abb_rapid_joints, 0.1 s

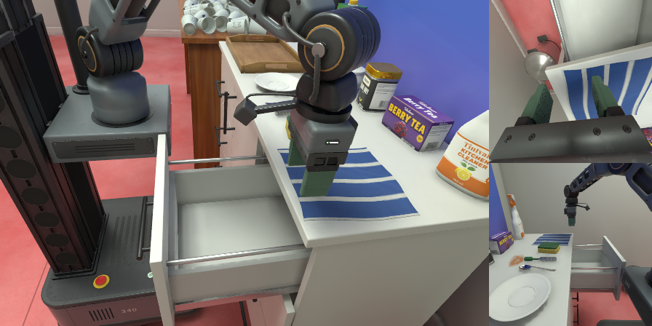R joints 53 39 71 0 70 -49, 396 -441 886, 1 1 -100, 6 100 1, 62. Torso joints 369. Camera 219 -758 1158, 19 78 -60, 98 -19 7
MoveAbsJ [52.8,39.1,70.5,0.5,70.4,-49.4], vmax, fine, tool0;
g_MoveTo 61.8;
Set_torso [369.1];

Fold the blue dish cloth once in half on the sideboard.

MoveAbsJ [52.8,42.6,66.8,0.1,70.3,-48.7], vmax, fine, tool0;
